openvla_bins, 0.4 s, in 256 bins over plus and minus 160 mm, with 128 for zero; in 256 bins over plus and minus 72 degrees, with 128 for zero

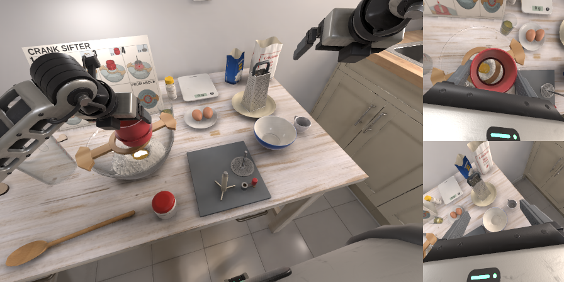R 256 -194 395, 8 -8 99, 99 9 -7, 110. L -216 -56 463, -2 15 99, 100 -3 3, 86. Base. Head -16 50. Camera 519, 0 -64 -76

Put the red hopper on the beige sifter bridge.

128 128 128 128 128 128 255 124 128 128 128 127 128 177 128 128 128 128 128
